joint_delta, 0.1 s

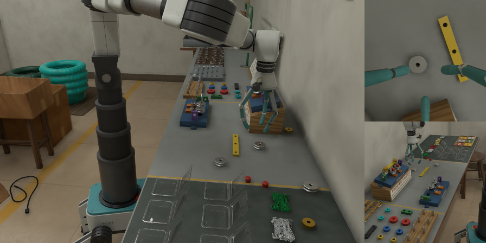R joints 81 55 -102 112 77 -74 -51, 526 -263 79, 0 0 -100, -34 94 0, 59, tips 0 -36 199, 31 18 199, -31 18 199. Torso joints 396. Base. Camera 102 -1158 544, 15 89 -42, 99 -16 0

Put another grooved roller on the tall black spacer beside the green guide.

R473496492461481530475501t500500500i500500500m500500500 B500500500
